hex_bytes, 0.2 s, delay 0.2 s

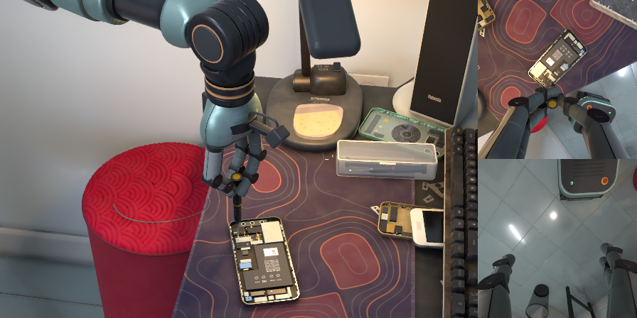R -697 761 355, 0 100 0, 81 0 58, 126, tips 0 -75 146, 12 74 147, -12 74 147. L -18 703 779, 0 100 0, -66 0 -75, 0, tips 0 5 145, 12 -5 146, -12 -4 146. Camera 826, -1 65 76, 100 1 0

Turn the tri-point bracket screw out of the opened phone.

8008008008008008000008008008008008008008008008007CA8067F5800804D5EFFF800800800800800800800800800
